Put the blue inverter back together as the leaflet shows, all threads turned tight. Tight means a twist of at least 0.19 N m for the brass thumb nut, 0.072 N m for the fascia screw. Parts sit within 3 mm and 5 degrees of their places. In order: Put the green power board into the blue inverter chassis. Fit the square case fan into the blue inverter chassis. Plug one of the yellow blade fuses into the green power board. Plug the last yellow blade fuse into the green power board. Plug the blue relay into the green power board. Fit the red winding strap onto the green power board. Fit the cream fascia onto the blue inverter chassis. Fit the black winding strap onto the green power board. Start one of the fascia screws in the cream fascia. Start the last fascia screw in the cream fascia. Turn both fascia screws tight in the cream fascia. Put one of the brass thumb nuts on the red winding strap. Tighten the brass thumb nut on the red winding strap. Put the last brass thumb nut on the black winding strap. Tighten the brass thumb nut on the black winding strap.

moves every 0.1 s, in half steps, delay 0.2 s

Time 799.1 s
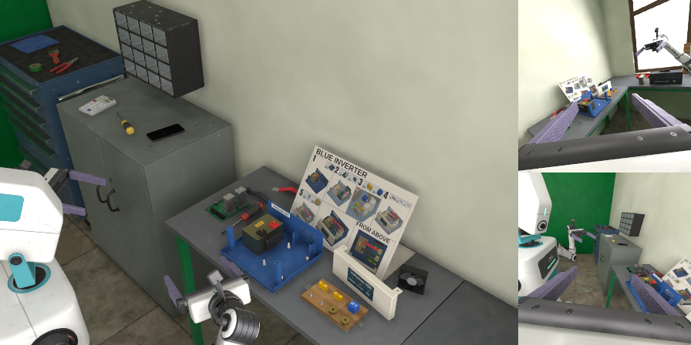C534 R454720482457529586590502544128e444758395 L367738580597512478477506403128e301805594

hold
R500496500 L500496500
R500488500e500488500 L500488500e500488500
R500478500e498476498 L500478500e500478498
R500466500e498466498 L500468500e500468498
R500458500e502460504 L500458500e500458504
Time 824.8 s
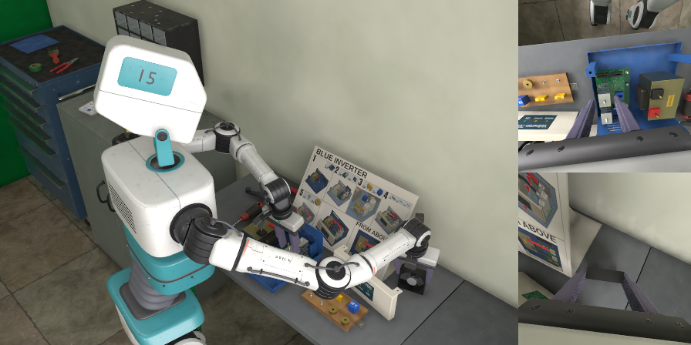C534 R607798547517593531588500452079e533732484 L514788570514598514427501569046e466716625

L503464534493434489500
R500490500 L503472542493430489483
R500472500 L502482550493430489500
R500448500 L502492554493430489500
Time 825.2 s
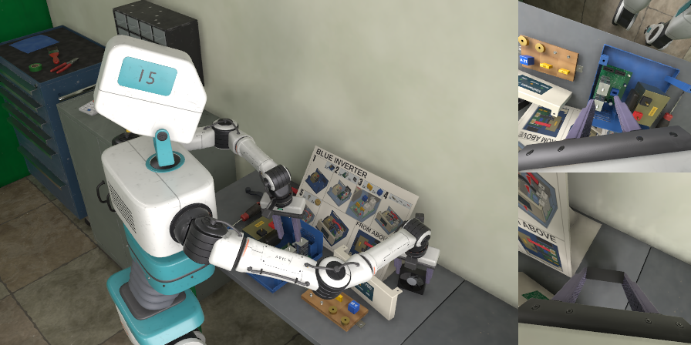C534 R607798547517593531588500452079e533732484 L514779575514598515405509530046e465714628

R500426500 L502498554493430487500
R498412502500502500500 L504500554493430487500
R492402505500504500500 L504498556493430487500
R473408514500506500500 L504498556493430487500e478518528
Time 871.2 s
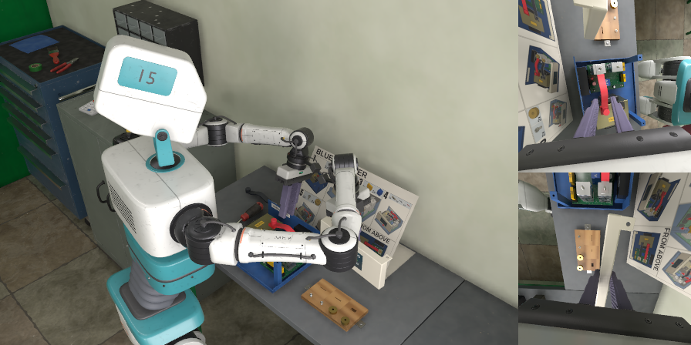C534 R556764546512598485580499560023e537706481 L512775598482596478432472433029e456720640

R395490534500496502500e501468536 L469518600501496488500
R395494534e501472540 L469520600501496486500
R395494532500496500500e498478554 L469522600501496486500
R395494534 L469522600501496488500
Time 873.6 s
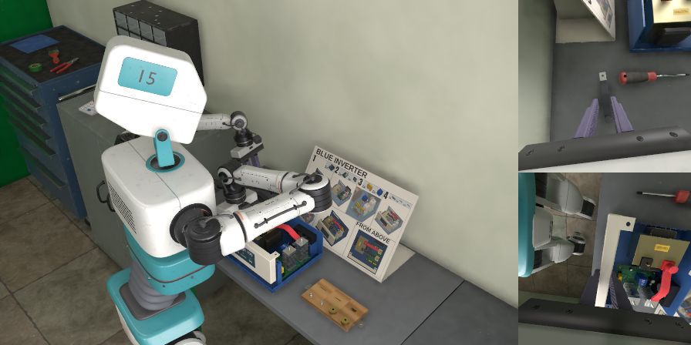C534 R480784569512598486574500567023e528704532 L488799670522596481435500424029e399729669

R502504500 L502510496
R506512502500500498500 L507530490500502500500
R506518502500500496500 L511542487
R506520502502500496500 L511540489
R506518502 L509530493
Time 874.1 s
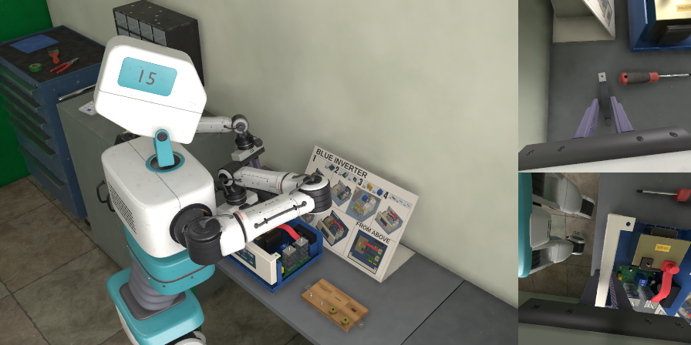C534 R481787569514598486574499568023e528705532 L490804669522596481435500424029e401731668

R504514502 L504522496
R502508502 L502514496500500500471
R502502502
R502500502
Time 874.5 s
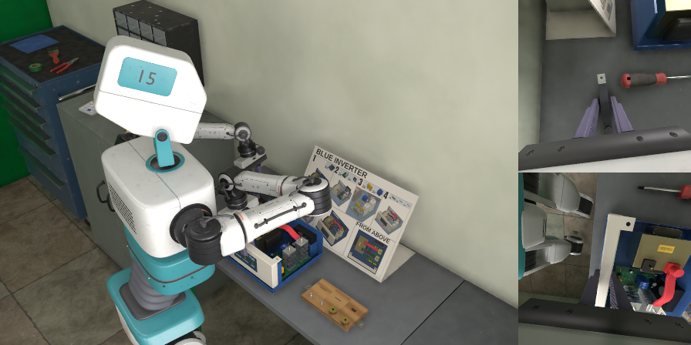C534 R481790570514598487574499568023e528707532 L491809667522596481435500424029e403733667

R502500502
R502502502
R502506502
hold
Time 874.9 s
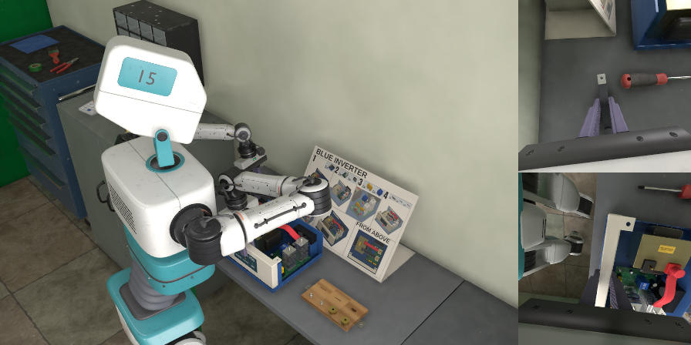C534 R481791570514598487574499568023e528707532 L491810667522596481435500424019e403733667

hold
R502500502
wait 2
R502504500500500498500
R502510500
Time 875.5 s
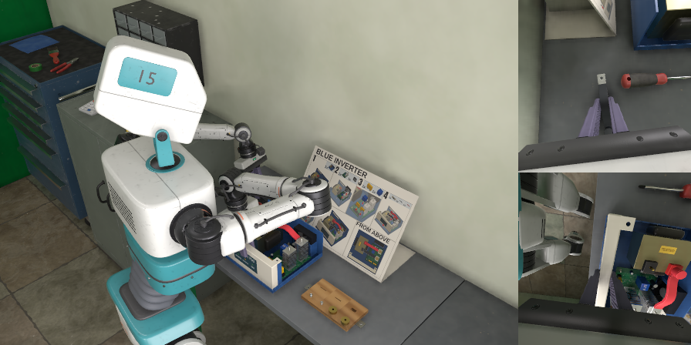C534 R481792570514598487574499568023e528708532 L491810667522596481435500424019e403733667

R502508502
hold
hold
R502502500500500498517 L500482500
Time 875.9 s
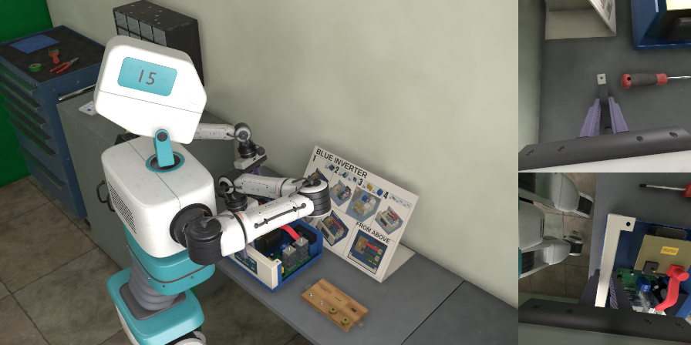C534 R481793570514598486574499568023e527708532 L491810667522596481435500424019e403733667

L500462500
L502438498500502500500
L500422494
L502408478500502500500
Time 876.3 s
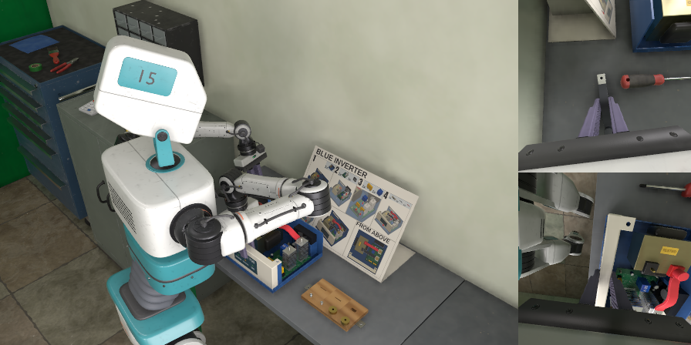C534 R481793570514598486574499568023e527708532 L491805667522596481435500424019e402732668

R498496500 L505406458500504500500
R500478500 L509422434500504502500
R500454498502500500500 L512444415498504502500
R504436496506498500500 L513466401
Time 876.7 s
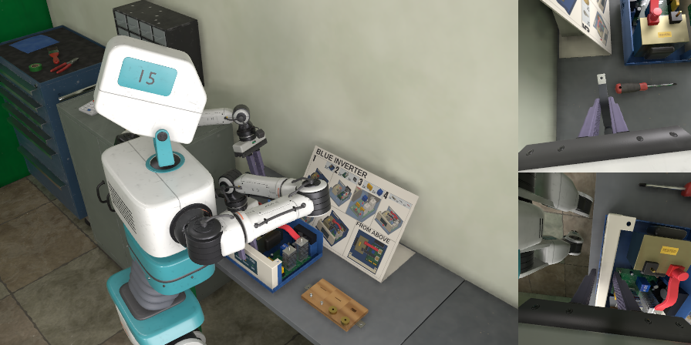C534 R481793570515598486574498568040e527708533 L492786662522596481433501426019e402725670

R513430493510498499480 L514484393498502500500
R529442482512500499500 L514494391500504500500
R546464471512500499500 L514498391500504500500
R565490457514498499500 L514498391498504500500
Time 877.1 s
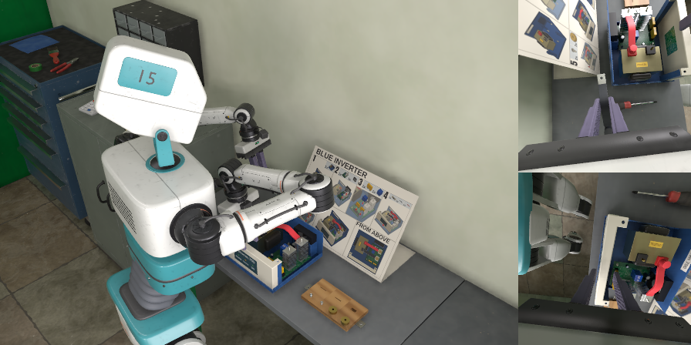C534 R482780569515598491573495568040e530701528 L495778641521596480432500427019e408725669

R578508448516498499500 L514498393
R582516444518498499500 L514498391500504500500
R583518442518498499500 L514498391500504500500
R585518442516500501500e482516340 L514498397
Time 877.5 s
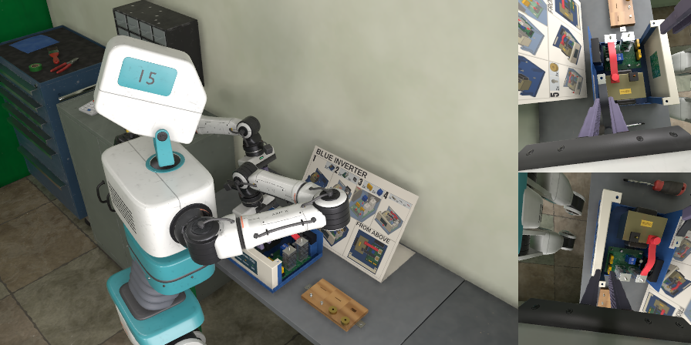C534 R496776560515599503572487568020e537699504 L498777617521596479430500429019e419727666

R585518442514500503500e463514349 L511498405498502500500
R583518438504500506500e457512374 L510498417498504500500e555498464
R579520434493500512500e462508413 L509500426
R573528439487500511500 L508508446
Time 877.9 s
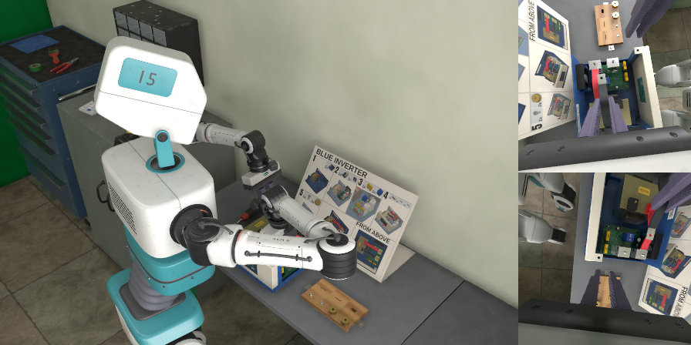C534 R515780548514598516572479566020e534703469 L501777594520596479428500430019e434729658

R564538447485500509500 L505518464500502500500
R547546459485500507500 L503518482
R530552472487500507500 L500518494
R517550483492500505500
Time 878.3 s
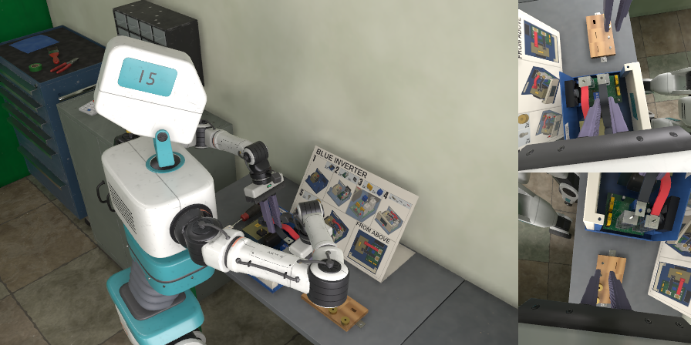C534 R531787535505599509573490567020e528706455 L503779581520596479427500432019e442730652

R509542491494500504500
R502530496496500502500 L500500500
R500520500496500500500
R500510500498500500500
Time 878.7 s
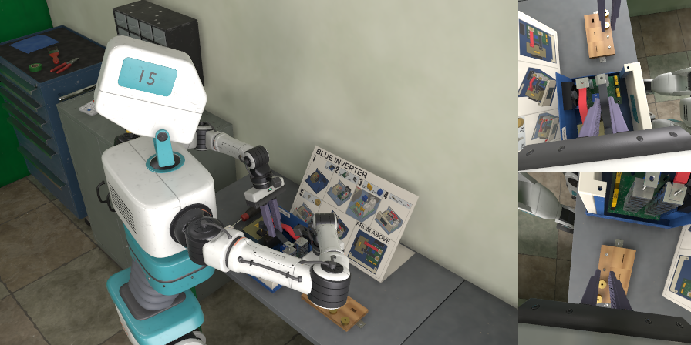C534 R536797530500600502573499568020e529709458 L503781581520596478427500432019e442731651

hold
hold
R500500500
hold
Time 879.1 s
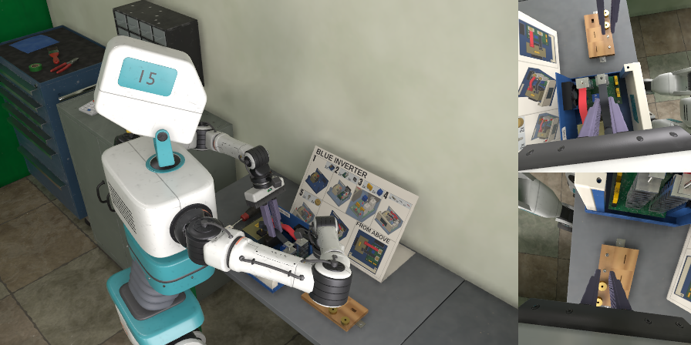C534 R536800530500600500573500568020e530710459 L503781581520596478427500432019e442731651

hold
hold
R500502500
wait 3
R500518500 L500506502
R500536500 L500512502
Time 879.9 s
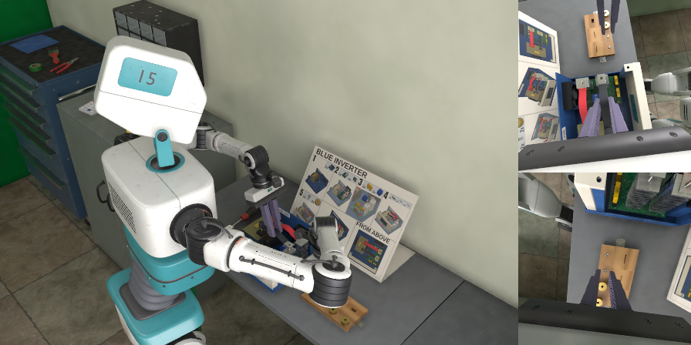C534 R536800530500600500573500568020e530710459 L503781581520596478427500432019e442731651

R500534500 L500512502
R502522500500500500480 L498508500
R500512500 L498506500
L500504500
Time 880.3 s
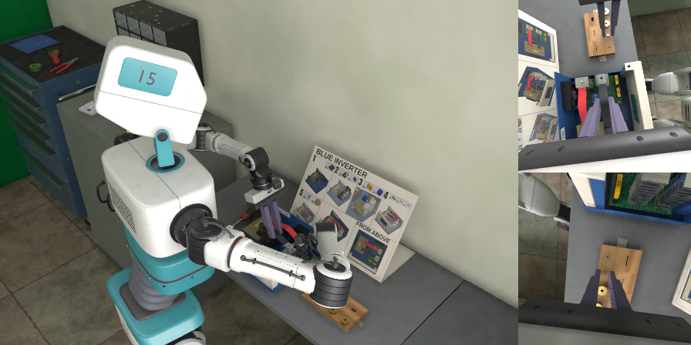C534 R536806530500600500573500568020e531712460 L503783581520596478427500432019e442732651

L500506500
L500506500
hold
hold
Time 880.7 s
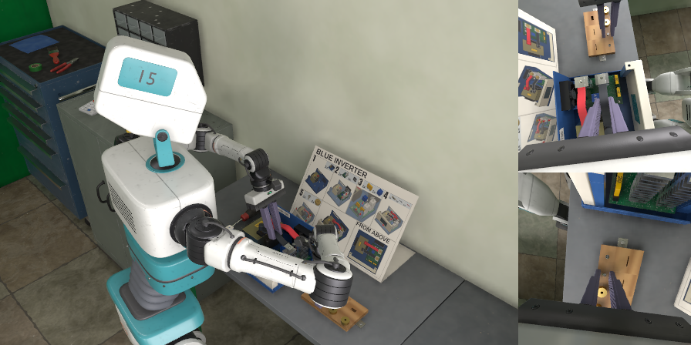C534 R536808530500600500573500568020e531713461 L503784581520596478427500432019e441733651

hold
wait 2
L500506500
L500512500
L500512500
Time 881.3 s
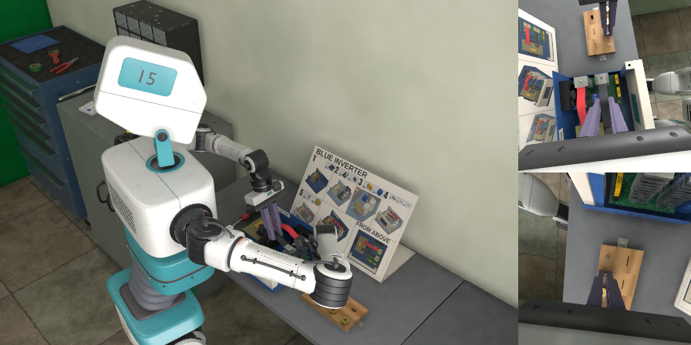C534 R536808530500600500573500568008e531713461 L503785581520596478427500432019e441733651

L500508500
hold
hold
L500502500500500500516
hold
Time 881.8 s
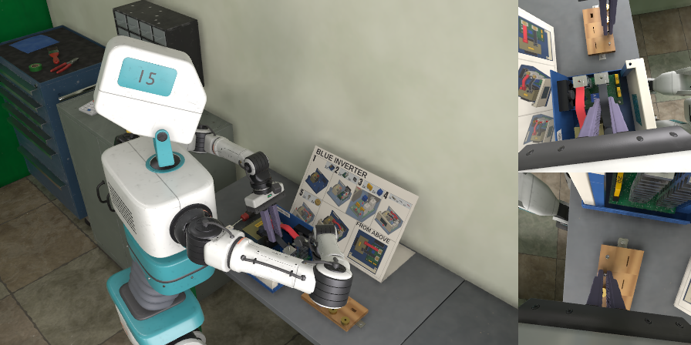C534 R536808530500600500573500568008e531713461 L503787581520596479427500432019e441734651

hold
hold
hold
hold
hold
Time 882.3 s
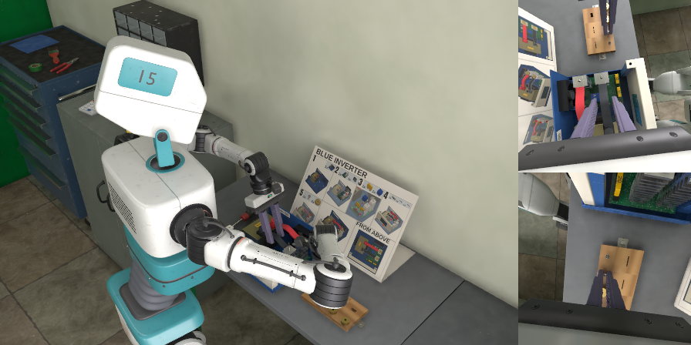C534 R536808530500600500573500568008e531713461 L503787581520596479427500432035e441734651

hold
R500490500
R500474500e498484494
R498454502e498476494 L500490500500498500500
R496438506 L498472502500494500500
R485426513 L493462512500484502485
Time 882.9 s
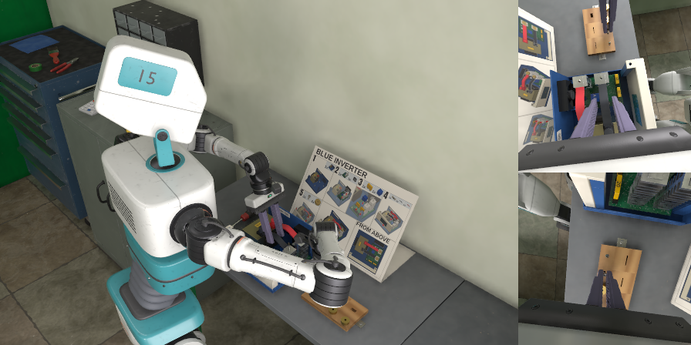C534 R536803530500600500573500568008e531711460 L503787581520596479427500432035e441734651

R472416526 L482466527502472506500
R457424541 L469476546501458508500
R442440554 L455486563499446510500
R431460563 L444492576499438510500
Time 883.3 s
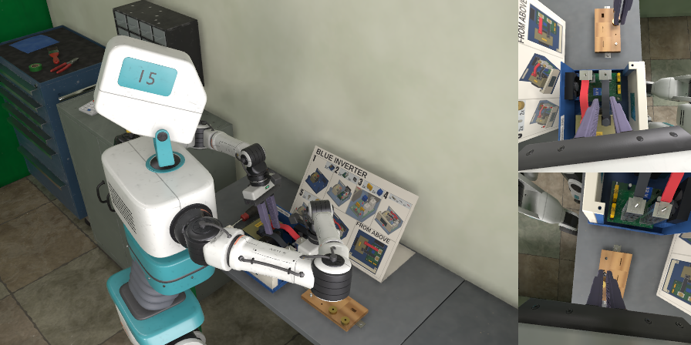C534 R531786535500600500573500568008e531706460 L500779585520596482439498421020e440731653

R427478569e526482582 L440494582499432508500
R425490571e521484596 L440492584501430508500
R424496573e517490600 L439492586502430506500
R424496573e511494601 L439492586500430504500
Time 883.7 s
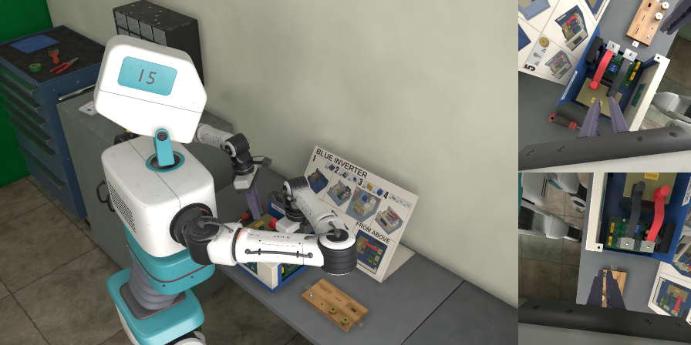C534 R516779549500600499573500568008e536701475 L488777602521597492484495401020e427729661

R424494573 L440490584500430502500
R423496570 L440492584500430500500
R423496570 L440492584500430498500
R425496571 L440490584500432496500
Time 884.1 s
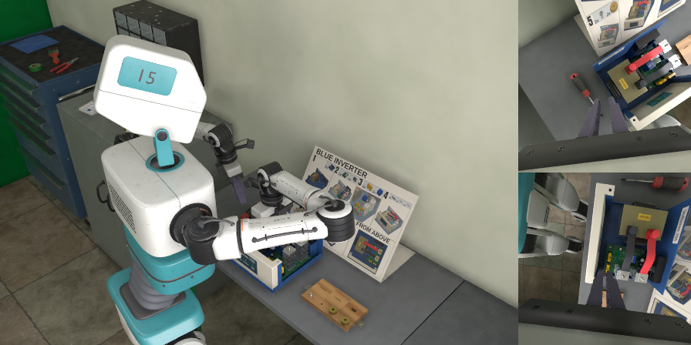C534 R499778564500600499573500568008e538699499 L474775621521598503537495407020e409727668

R425496571 L440490584500432496500
R427496569 L440490584500430494500
R433496563 L442490584501432490500
R440496556e461496569 L444490580501436490500
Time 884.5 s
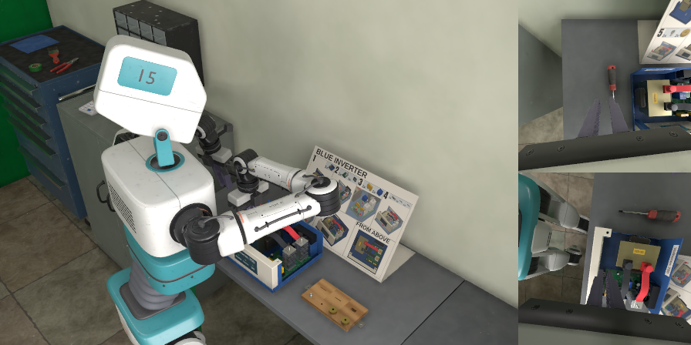C534 R482777580500600499573501568008e532699522 L460773639520597513579492440020e387722670

R446496550e462494559 L449492572501442490500
R459502541 L455494561501450488500
R470510530 L462494551503458490500
R483518517 L471494540503466492500
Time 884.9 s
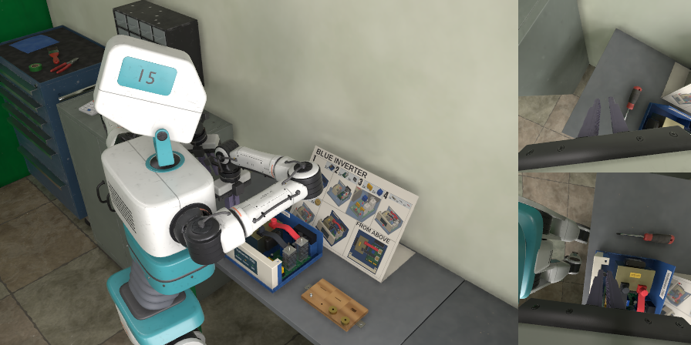C534 R469776592500600499573500568008e523699539 L448771656520595523597484483020e366713666

R494520506 L478496530500474494500
R498514502 L486498521500484498500
hold
L500500502500500500500
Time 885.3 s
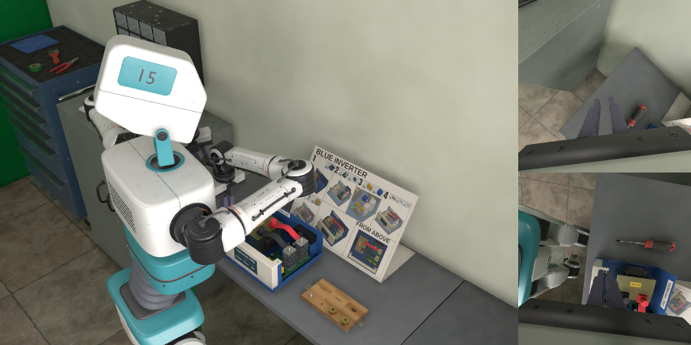C534 R465780595500600500573500568008e519701544 L442770664519594528597479506020e356706662

hold
hold
R502504498
R502508498
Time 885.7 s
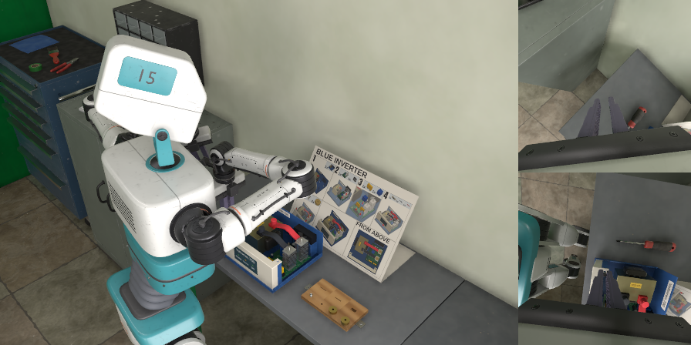C534 R465780595500600500573500568008e519701544 L441770665519594529597479507020e355706661

R502508498
R502508500
R500508500
R500508500
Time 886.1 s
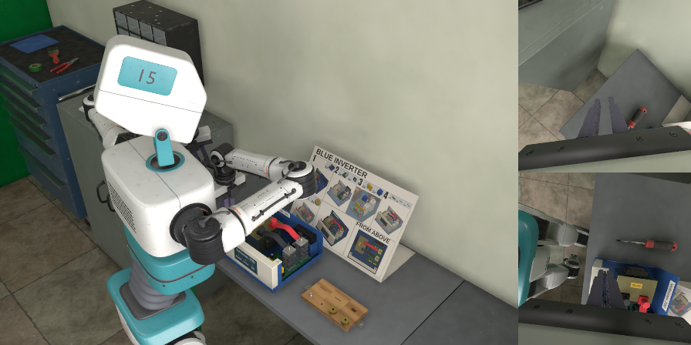C534 R466781595500600500573500568008e519702544 L441770665519594529597479507020e355706661

R500508500
R500508500
R500506500
R500506500
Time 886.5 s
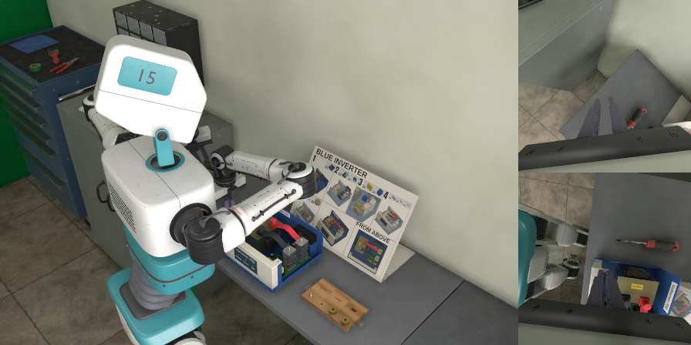C534 R466783595500600500573500568008e519703544 L441770665519594529597479507020e355706661

R500506500
R500506500
R500504500
hold
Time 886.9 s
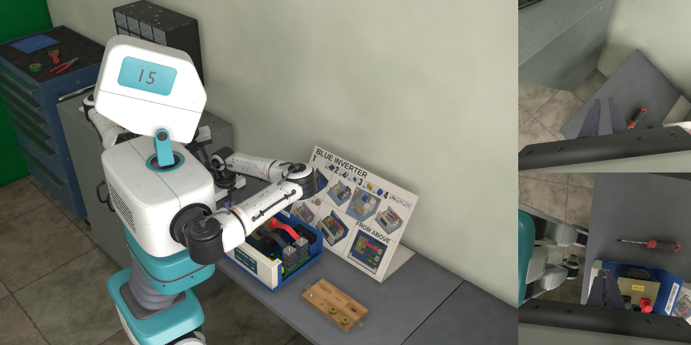C534 R466785595500600500573500568008e519704544 L441770665519594529597479507020e355706661

hold
R500502500500544500500
R500502500500590500500
R500502500500606500500
R500502502500602500510
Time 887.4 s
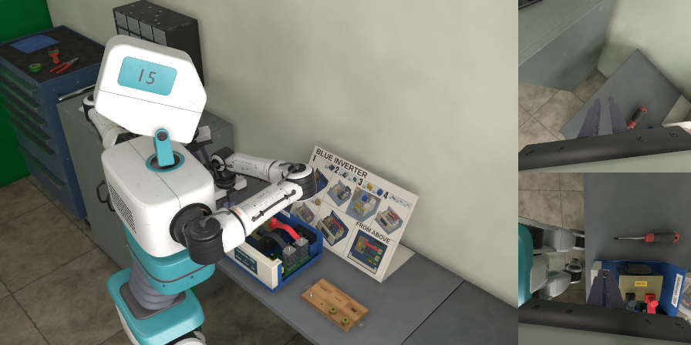C534 R465785595500600500587500549008e519704544 L441770665519594529597479507020e355706661

R502502502500564500500
hold
R502502502502504500500
hold
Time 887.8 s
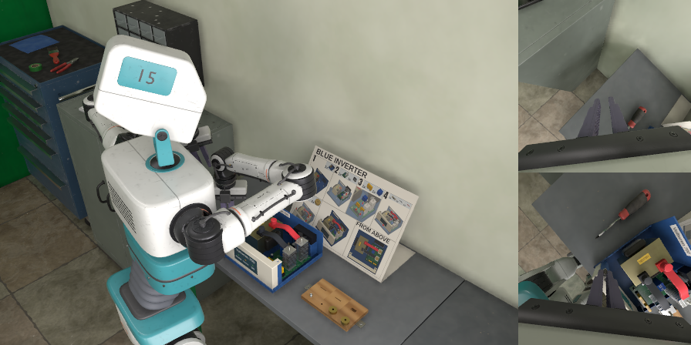C534 R465785595500600499600500494008e519704544 L441770665519594529597479507020e355706661

hold
hold
hold
L502500496
L513502481498500502500
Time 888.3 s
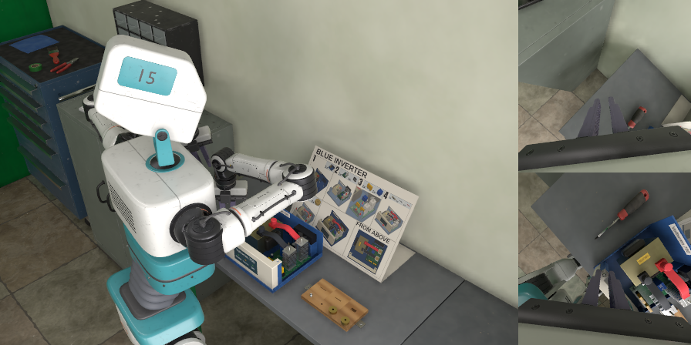C534 R466785595500600500600500493018e519704544 L441770665519594529597479507020e355706661

R500496498500498498500 L527504464496502504500
R506478496504486496500 L538508445494502506500
R515462491509474493503 L544510427491502507500
R534466474513464489500 L546510415489504507500e611554524
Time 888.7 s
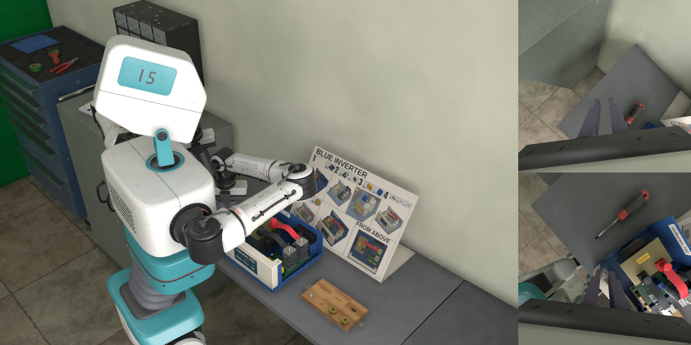C534 R466784595501600501600499495018e519704544 L445771659517595526598481507020e361710664

R553480462517458487500 L547512407489504509500e619546519
R570494447517448485500 L543512403489504509500e622540507
R579500436513440481500 L537510400487504509500e614520498
R583502432510436479500 L532510398487504509500e607498496
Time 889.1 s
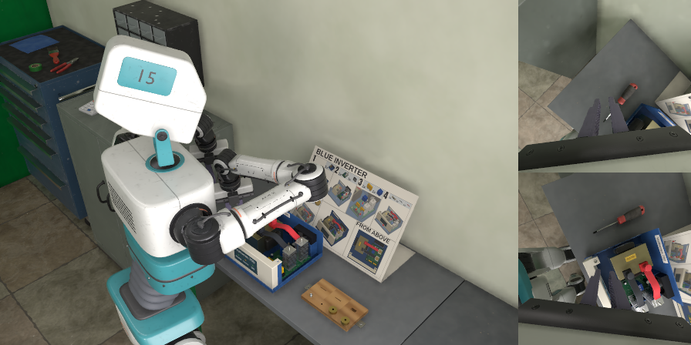C534 R477778587508598516595488529021e528697529 L457774637511598517599488505020e391723670

R583502430508436477500 L525510400487504507500e601488487
R584502428504436476500 L521510403489502507500e594492483
R582504428498434478500 L515510409489502507500e584502476
R580504426489434481500 L510508421490504505500e568506473
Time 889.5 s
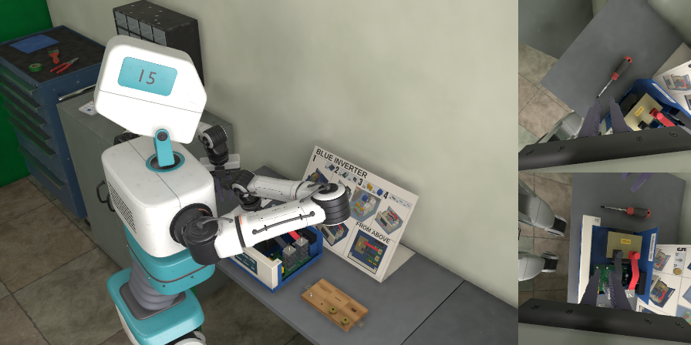C534 R493778573513595527571472565021e536694508 L463776618506599509600494504020e409723669

R580504424483434483500 L505506432492502505500e553492482
R578506426479436488500 L502506446494502504500e543488483
R576512425477436492500 L501504456494502502500
R567526429474438494500 L500502468494500502500
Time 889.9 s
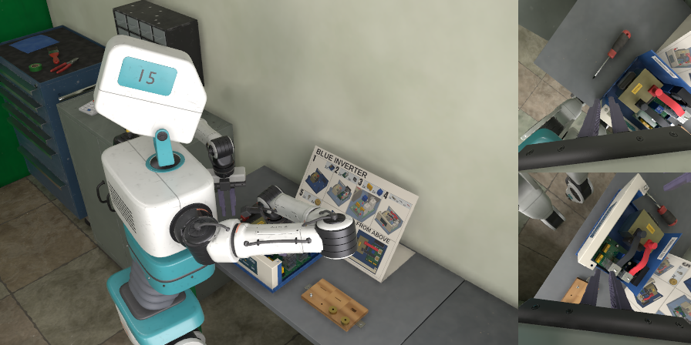C534 R511779557512596526526471592021e535692478 L465777601501600503600498502020e426722664

R559544436474442498500 L502502478496500502500
R544556453476448500500e504510504 L501502490
R528562468480454503500e512516523
R515556481484462503500e514528527
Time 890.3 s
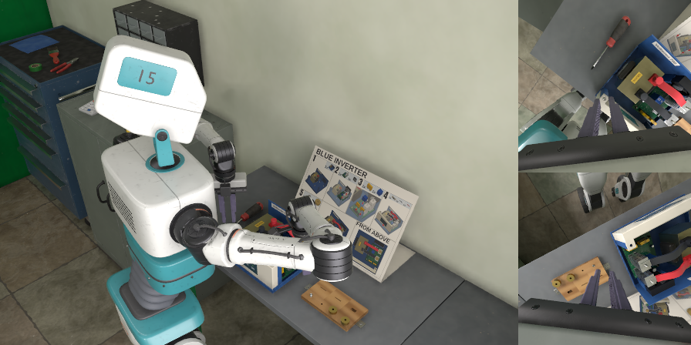C534 R526787542505599513482488598021e531695463 L465778595500600500600500502020e432723661

R507548488486470503500e514526529
R502534494490480501500
R500522498494488502500
R500512500498492500500
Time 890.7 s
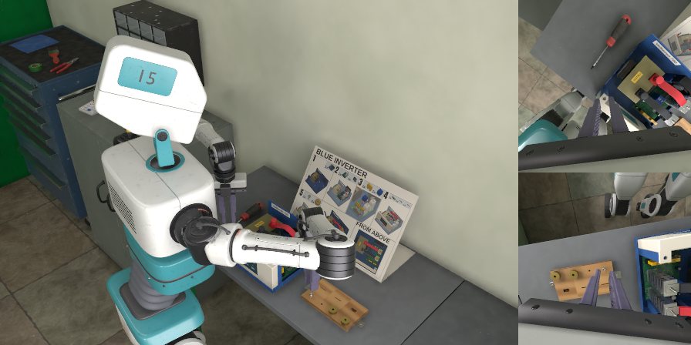C534 R529798538500600502457499590021e534699468 L465778595500600500600500502020e432723661

hold
R498500500500500500500
hold
R500500500 L500502500
R500516500 L500516500
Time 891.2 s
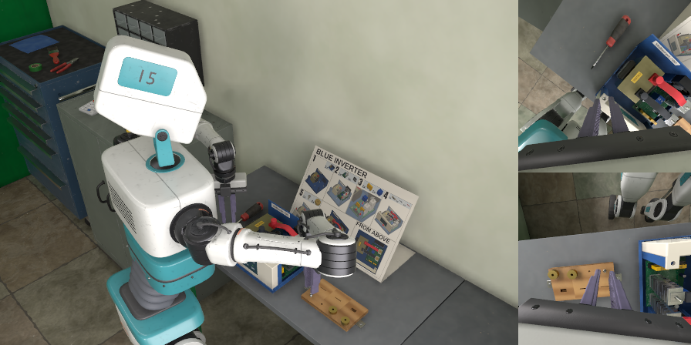C534 R529801538500600500453500588021e534700471 L465778595500600500600500502020e432723661

R500534500 L500532500
R500534500 L500534500
R500524500 L500524500
R500512500 L498512500
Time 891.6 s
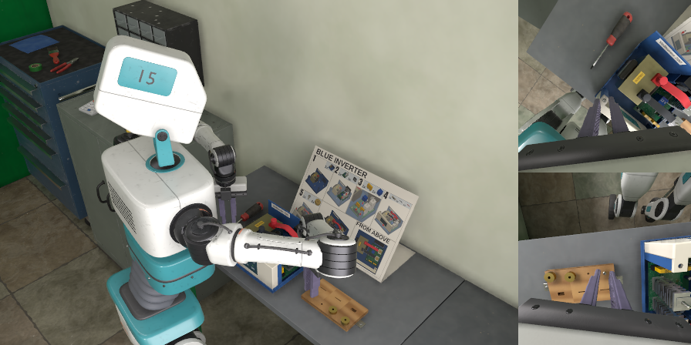C534 R528805538500600500453500588021e535702472 L465783595500600500600500502020e431725661

hold
hold
R500498500500500500479 L500500500500500500480
hold
R500500500
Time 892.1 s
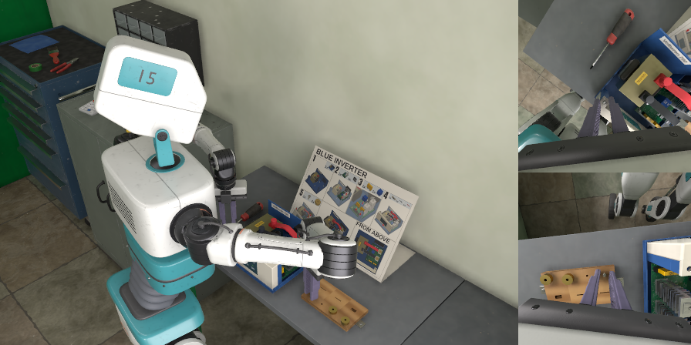C534 R528808538500600500453500588021e535704473 L465785595500600500600500502020e430727661

hold
hold
hold
hold
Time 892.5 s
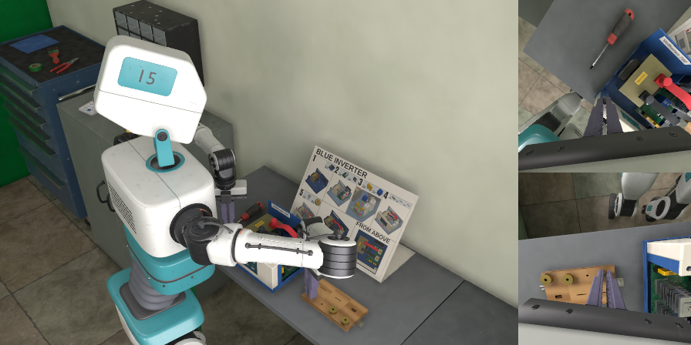C534 R528807538500600500453500588008e535704473 L465785595500600500600500502008e430727661

hold
R500486500500498500500
R500472502500492500500
R498460502500478500500
